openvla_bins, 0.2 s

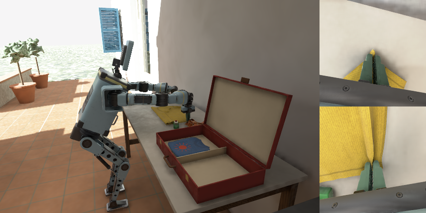R 245 114 1766, 5 95 30, 95 -14 29, 4. L 253 -6 2122, 52 75 41, 30 29 -91, 4. Base. Camera 1480, -3 -95 -31

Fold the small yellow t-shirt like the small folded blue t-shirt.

128 128 128 128 128 128 0 128 128 128 128 128 128 14 128 128 128
